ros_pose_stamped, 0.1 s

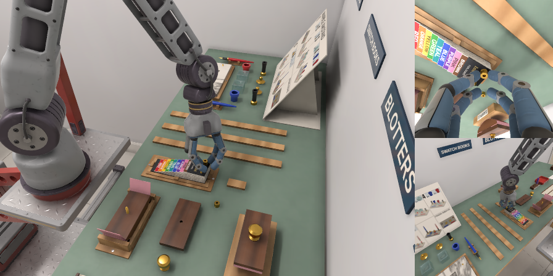R 672 131 911, 16 -22 -96, 82 57 1, 11, tips 18 -12 148, 18 15 147, -18 13 147, -18 -12 147. Base. Camera 845 -433 1498, -22 73 -65, 96 29 0
pose: {position: {x: 0.6722, y: 0.1309, z: 0.9105}, orientation: {x: 0.462, y: 0.876, z: -0.061, w: 0.124}}
gripper: {position: 0.0113}
thumb: {thumb_x: 0.0183, thumb_y: -0.0125, thumb_z: 0.1475}
index: {index_x: 0.0184, index_y: 0.0148, index_z: 0.1472}
middle: {middle_x: -0.0184, middle_y: 0.0130, middle_z: 0.1466}
ring: {ring_x: -0.0184, ring_y: -0.0122, ring_z: 0.1469}
base: {forward: 0.0000, left: 0.0000, turn_left: 0.000}

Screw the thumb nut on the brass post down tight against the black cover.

pose: {position: {x: 0.6698, y: 0.1300, z: 0.9105}, orientation: {x: 0.530, y: 0.837, z: -0.070, w: 0.118}}
gripper: {position: 0.0000}
thumb: {thumb_x: 0.0183, thumb_y: -0.0085, thumb_z: 0.1455}
index: {index_x: 0.0184, index_y: 0.0108, index_z: 0.1452}
middle: {middle_x: -0.0184, middle_y: 0.0110, middle_z: 0.1455}
ring: {ring_x: -0.0184, ring_y: -0.0092, ring_z: 0.1449}
